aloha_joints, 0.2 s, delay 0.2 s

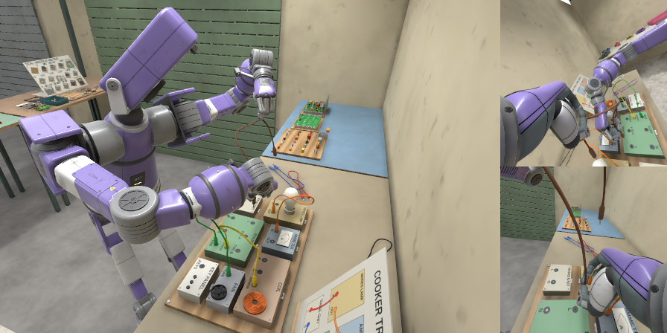R joints 110 -4 -86 77 111 -61 -13, 357 240 141, -39 -1 -92, -7 100 1, 0, tips 17 36 106, 20 52 108, 7 45 63, -10 42 56. L joints 144 110 -68 127 127 -78 -11, 307 317 367, 22 -19 -96, -74 61 -29, 0, tips 17 -39 107, 19 -52 108, 7 -45 63, -10 -43 56. Torso joints 400. Base. Camera 868 -306 694, -60 62 -50, 71 70 1
[2.513, 1.915, -1.192, 2.225, 2.214, -1.357, -0.189, 0.00, 0.017, -0.039, 0.107, 0.019, -0.052, 0.108, 0.007, -0.045, 0.063, -0.010, -0.043, 0.056, 1.915, -0.076, -1.496, 1.335, 1.938, -1.064, -0.233, 0.00, 0.017, 0.036, 0.106, 0.020, 0.052, 0.108, 0.007, 0.045, 0.063, -0.010, 0.042, 0.056, 0.400, 0.000, 0.000, 0.000]

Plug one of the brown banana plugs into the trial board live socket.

[2.571, 2.154, -1.446, 2.262, 2.361, -1.418, -0.666, 0.00, 0.019, -0.049, 0.101, 0.021, -0.042, 0.102, 0.007, -0.045, 0.064, -0.010, -0.042, 0.056, 1.826, -0.115, -1.521, 1.254, 1.923, -1.103, -0.393, 0.00, 0.018, 0.047, 0.100, 0.021, 0.042, 0.101, 0.007, 0.045, 0.063, -0.010, 0.042, 0.056, 0.400, 0.000, 0.000, 0.000]
